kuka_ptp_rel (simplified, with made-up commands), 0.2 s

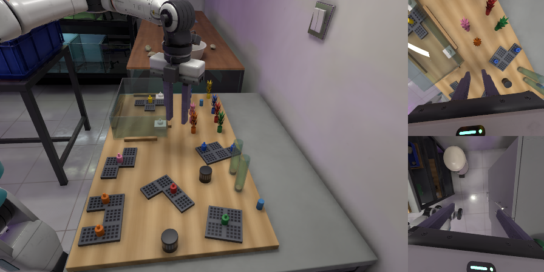R joints -32 127 30 88 121 -85 16, 460 -420 233, 0 0 -100, 0 -100 0, 128. L joints 110 65 -110 102 -82 88 -69, 443 359 128, -1 1 -100, 97 -26 -1, 35. Torso joints 349. Base. Camera 542 -206 486, -3 81 -59, 100 8 6

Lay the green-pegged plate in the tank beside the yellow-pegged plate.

L: PTP_REL {A1 -2.24, A2 -7.73, A3 1.41, A4 -3.33, A5 0.94, A6 -1.78, A7 4.70}
